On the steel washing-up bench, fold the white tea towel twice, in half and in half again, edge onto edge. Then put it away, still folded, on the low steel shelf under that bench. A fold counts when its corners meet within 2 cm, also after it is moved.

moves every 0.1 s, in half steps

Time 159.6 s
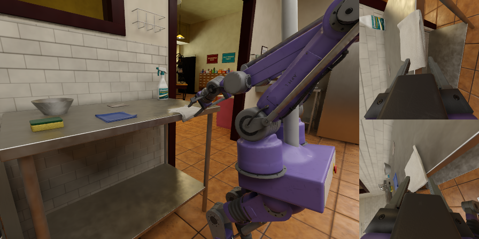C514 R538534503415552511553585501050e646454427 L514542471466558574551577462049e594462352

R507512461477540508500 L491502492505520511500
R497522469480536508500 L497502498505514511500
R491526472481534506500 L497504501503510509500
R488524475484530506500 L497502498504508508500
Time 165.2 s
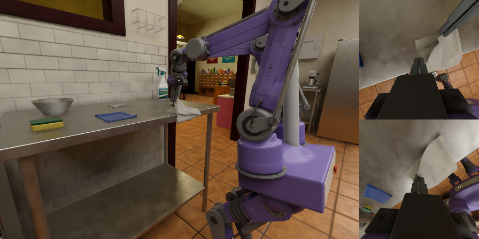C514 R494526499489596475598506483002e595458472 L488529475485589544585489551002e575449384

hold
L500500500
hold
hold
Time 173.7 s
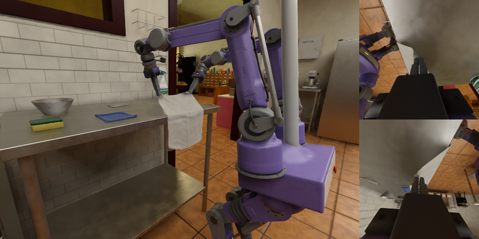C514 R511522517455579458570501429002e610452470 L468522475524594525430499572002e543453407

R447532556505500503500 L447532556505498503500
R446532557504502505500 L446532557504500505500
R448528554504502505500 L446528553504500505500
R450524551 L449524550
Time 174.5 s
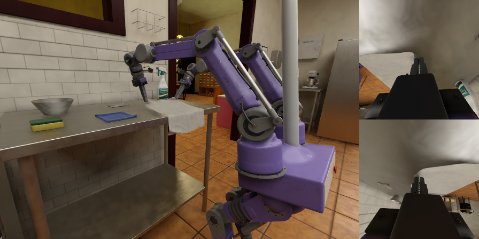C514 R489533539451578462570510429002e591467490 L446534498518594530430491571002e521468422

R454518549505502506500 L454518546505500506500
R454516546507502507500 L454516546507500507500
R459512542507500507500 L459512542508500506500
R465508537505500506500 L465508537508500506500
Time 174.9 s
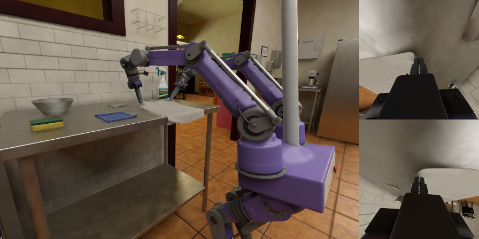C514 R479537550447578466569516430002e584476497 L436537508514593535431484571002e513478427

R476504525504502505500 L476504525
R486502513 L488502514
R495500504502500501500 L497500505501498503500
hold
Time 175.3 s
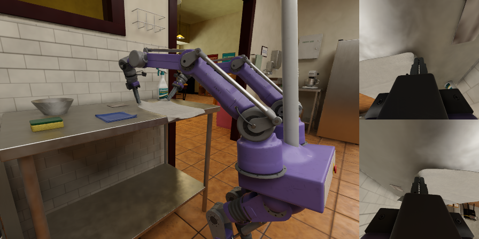C514 R476538553445577468569519430002e582480499 L433538511512592536431481570002e511482430

hold
hold
hold
hold
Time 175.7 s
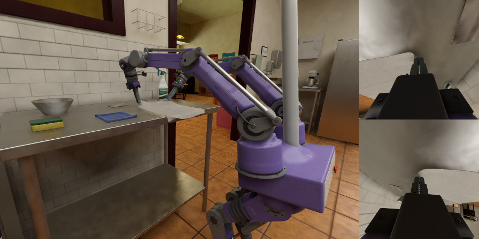C514 R476538553445577468569519430002e582480499 L433538511511592537431481570002e511481429

hold
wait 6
R498500503503500502500 L493502507502500501500
R495502507505500503500 L485502514505500503500
R494502505504500505500 L484502516505500503500
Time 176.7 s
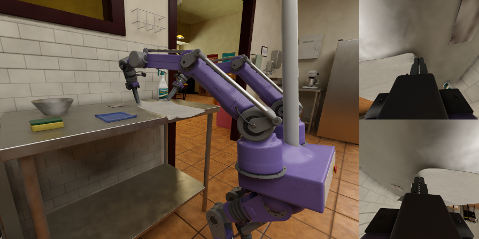C514 R475538554444577469569522431002e582480499 L431538513510592538431478569002e510483430

R494502505504500505500 L486502513505500503500
L492502509
L497500505501500503500
hold
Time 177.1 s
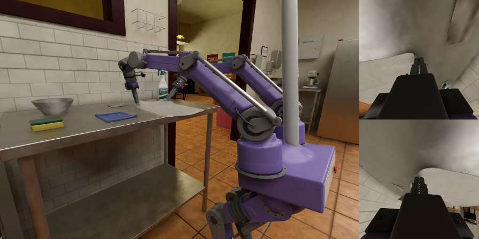C514 R474538554443576470568524431002e582480499 L429538515508591540432476569002e509485431

L499500502
hold
hold
hold
R505476496505500503500 L511474488505500503500
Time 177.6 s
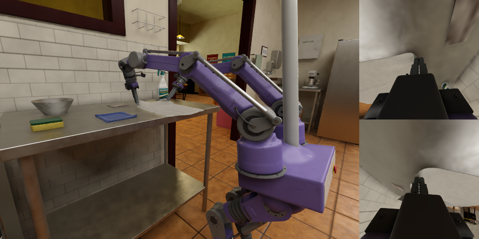C514 R474538554443576470568524431002e582480499 L429538515508591540432476569002e509485431

R511452488509500508500 L522450479510500507500
R520438478510500510500 L533438467510500510500
R528438471511502512500 L537440460511500512500
R535442463513502514500 L542444456513500514500
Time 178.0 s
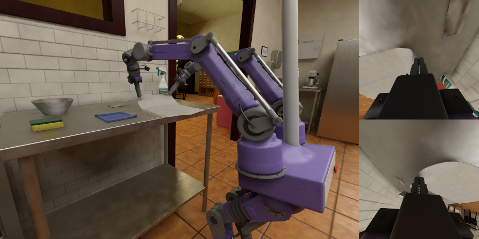C514 R478526550437574476566534433002e590469491 L435526509502588547434466567002e521469422

R546446454514500515500 L550446449513500514500
R553450444514500515500 L553450444515500513500
R558460441514500515500 L555458441515500513500
R559476439515498513500 L557474439514500515500
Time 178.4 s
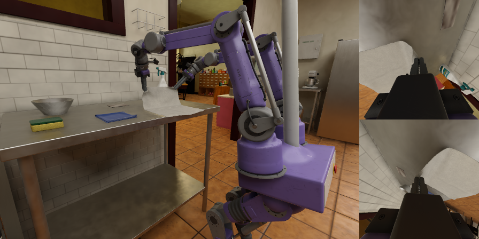C514 R490516539429569484561548437002e605455475 L447516497493582556438452562002e540454409

R561490437516498516500 L559490439516500516500
R559508436517500517500 L559508439517500517500
R558524438517500517500 L559524439516502516500
R555536441516500516500 L555538441516502516500
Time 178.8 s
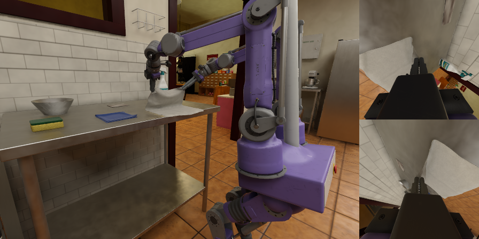C514 R503517525421561492554563445002e622449459 L460517483483573566445437556002e562449397

R553544444514500515500 L550544445516500516500
R547548450515500513500 L547546450514500515500
R541548455515500513500 L541548455513500514500
R535552461514500512500 L536552462514500512500
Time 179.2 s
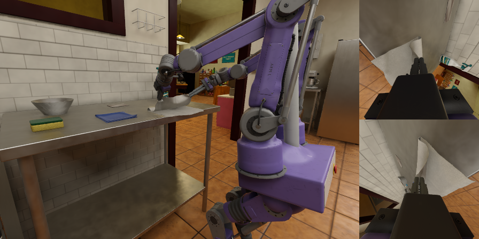C514 R513527514415552499546575452002e631448449 L470527472475562574454425548002e575449392

R531554466512500511500 L531554466512500511500
R525546474510498510500 L525546474510500510500
R521536480507498507500 L521536480507500507500
R516530484505500506500 L514530483504500505500
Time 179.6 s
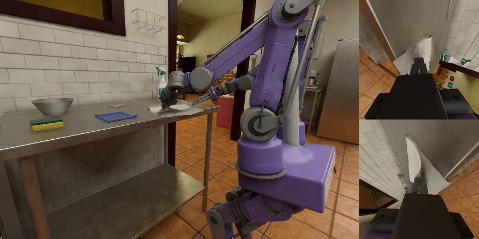C514 R519537507411545502540582459002e632448448 L477537466471554579460418541002e577449392

R512526486505500503500 L512526486504500505500
R508516491503500502500 L508518491
R504508498 L503508495
L501502498500500500500
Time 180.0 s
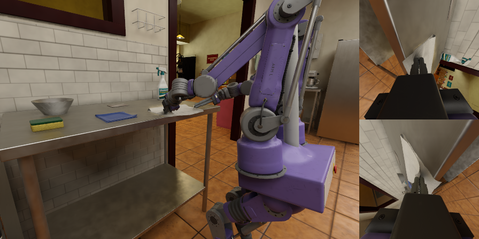C514 R521541505410543504538584461002e630448450 L478541463469552580462416539002e576449393

hold
hold
R506502492502500501500 L506502495
R512504486502500501516 L511504488500500500516
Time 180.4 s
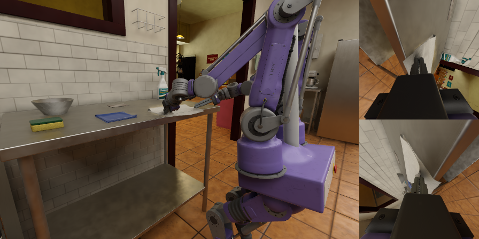C514 R522541505410543504538584461002e630448450 L479541463469551580462416539002e576449393

R510498490 L510498490
R508492496500500500521 L507492493500500500521
R518490495 L507492486
R532494493500500500504 L510494475500500500509
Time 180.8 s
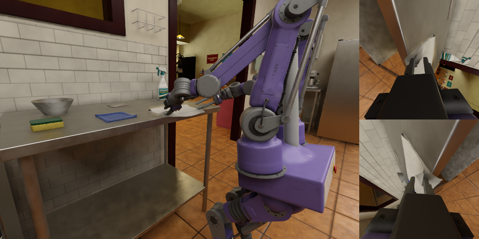C514 R524540503410543504538584461023e634449446 L481540460469552580462416539023e580450393

R539490493 L513494468
R541484494501500498505 L520494465500500500506
R533470494501496496500 L527494465
R522458496503490492503 L532494471501498503504
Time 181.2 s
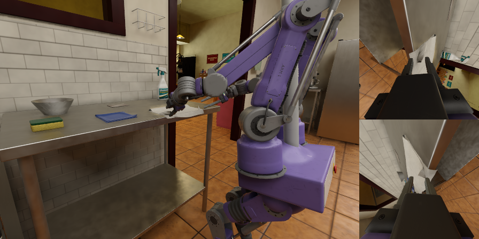C514 R533536502410544503540584462031e641451435 L485539453469551580462416539032e589452394

R499452502508478481500 L537498489499494504500
R480452508512466469500 L539502507498490506504
R468462512512458465500 L538506519498490506500
R462474513513456463500 L536506522498488506503
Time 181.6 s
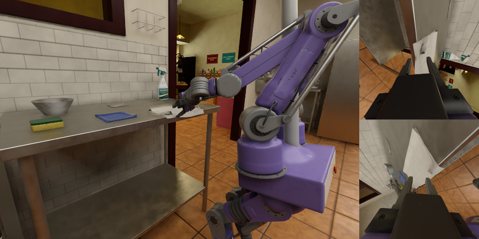C514 R530526503422561487563575480034e640450436 L493539453462551577463415538040e604457386

R452486510513458463500 L535506524497488508500
R440494509513458463500 L532506524497488508503
R428500509515458464500 L529508525498490506500
R423502510515458464500 L528508527498490506503
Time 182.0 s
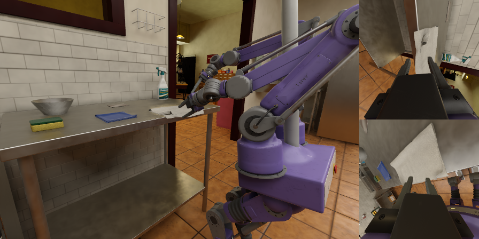C514 R517524505449582474583555511034e626448455 L500540458453550572464414536046e609464366

R429500507512464469500 L525506524498490506500
R439500504510470475500 L521502522499492504500
R444502503509472477500 L521502519498494503500
R446506504509474477500 L522504520498494503500
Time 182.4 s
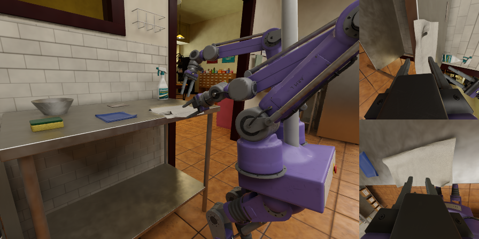C514 R503524506475593472586534537034e606453469 L506541463447549569465413536049e599466350

R448510505509474477500 L521504522499494504500
R448512505509474477500 L520502521499494504500
R444522507510472475500 L522502525499492504500
R439534507511470474500 L523504526499492504500
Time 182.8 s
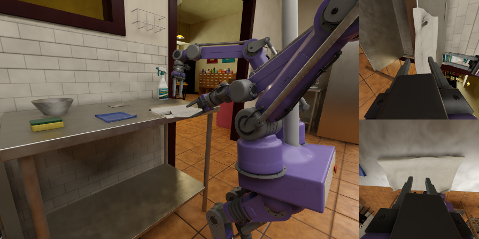C514 R491527508499597476581515556034e585465477 L511542468442548566466412535049e582463345

R444538503509472477500 L519502525499492504500
R457534502507478483500 L515500520
R476524503505488489500 L511498512499496502500
R488512499503494495500 L507500505
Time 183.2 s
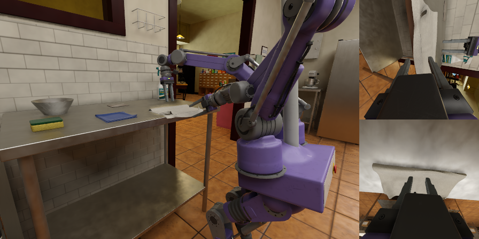C514 R482535508516597482572501569034e567482480 L514542473438547563467412534049e569458350

R496504499
hold
hold
R521500505505490511494 L495500494
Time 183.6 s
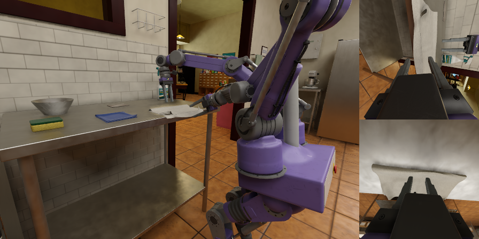C514 R481535508517597483571500570034e566483480 L515542473438547563467412534049e568458350

R543502508511480520486 L485500487500500500496
R557500505515478525500 L482498480
R557500503513476526482 L479498481502500501494
R555504502513476526500 L476500481
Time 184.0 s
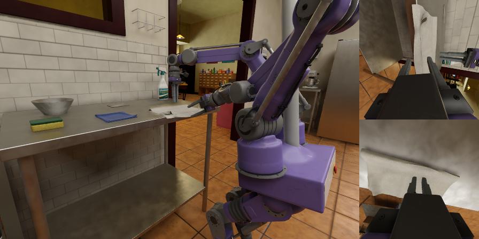C514 R490535509504600493561504579014e587463474 L511542470438547563467412534043e575460347

R556504500515476525497 L474500482500500500497
R556504497515476525500 L475500480500498500500
R555506494515476525500 L473498479500498500497
R553510493515476525500 L472500481
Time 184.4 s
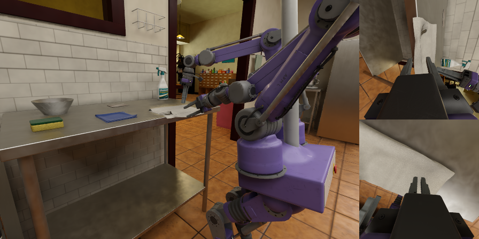C514 R504537509482598503542505591009e608452466 L505542465438547563467412533037e585461348

R550514491513476526491 L472500481502500501496
R554518489513476526500 L469500478502498501500
R555522487514478522500 L463500477501498503500
R548520487510486514500 L459498479501498503500
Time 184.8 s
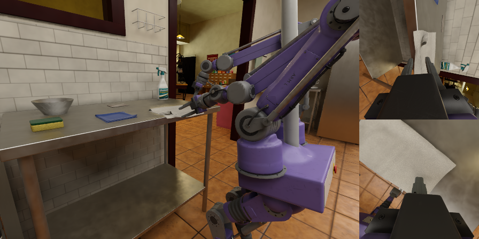C514 R516541506463592509524501597000e627448457 L498542461437545563468411532033e594461355

R537516492 L458498483502496501497
R529512493 L461498490503496502500
R526510494 L466500493502496504500
R529506493500500500500 L477500494
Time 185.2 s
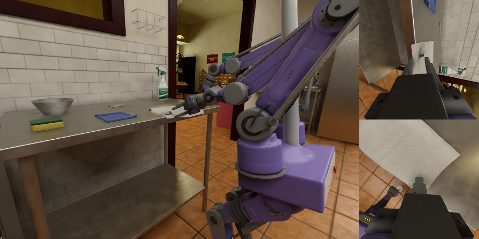C514 R523544505460591509522500598000e633448454 L490541458434543562469410529030e594457366

R531504494 L487500498502498501500
R529504493 L492500502
R527508492 L492500504
R523512494 L494500505
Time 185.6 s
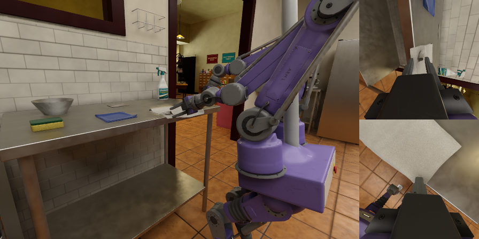C514 R530545503460591509522500598000e638449450 L487541458433542561469409528030e592455370

R522514496 L495500504
R522516496 L498500503
R522514496500500500510 L498500503
R525496495500500500506
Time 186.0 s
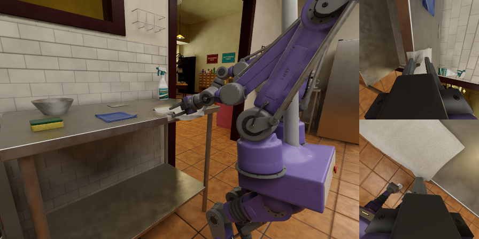C514 R535548502460591509522500598000e641449448 L487541459433542561469409528030e591454371

R526476494498500499509
R515456496498502496500 L500500500
R500444500497506493506
R479442505494512488500
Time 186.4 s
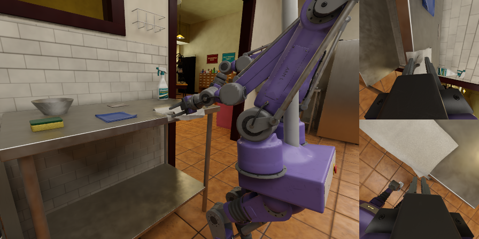C514 R538539501463592509524500597015e646450444 L486541459433542561469409528030e590454371

R464446507490516483506
R447464510488520479500
R434482510487522476505
R424492511485522475500
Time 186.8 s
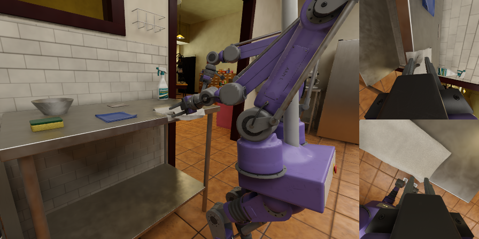C514 R527531503478597505538504592026e632448455 L486541459433542561469409528030e590454371

R417496511487522476505
R413498510487522476500
R414498508487522476500
R417502508486522478500
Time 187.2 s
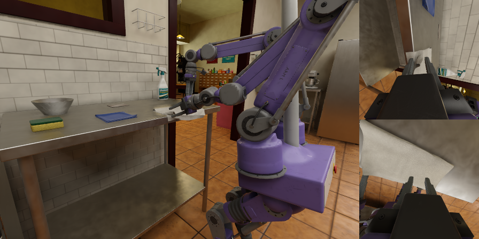C514 R509530505497600497554504584031e606453467 L486541459433542561469409528030e590454371

R422506507488520479504
R423512505489520480500
R424518504491518482500
R434520503491514484500
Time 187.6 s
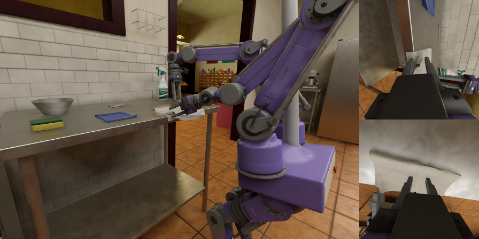C514 R492532507512599488567501575035e581467476 L486541459433542561469409528030e590454371

R447518502491512489500
R467512502495508494500
R486506500499504497500
R496502499
